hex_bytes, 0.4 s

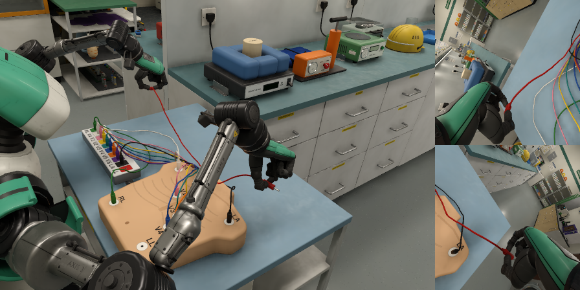R 135 489 606, 13 97 -21, 69 6 72, 0, tips 17 37 106, 20 58 108, 7 45 62, -10 43 56, -22 42 51. L -195 485 1089, -16 95 27, -94 -6 -34, 1, tips 17 -35 106, 18 -58 108, 7 -45 62, -10 -43 56, -22 -42 50. Base. Camera 1523, 3 53 84, 100 -5 0

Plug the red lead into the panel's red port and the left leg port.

94F4137E9809A79728FFF800800800800800800800800800800800800800800800A50B2D7527FEAAD8E0FFF800800800800800800800800800800800800800800800800800800
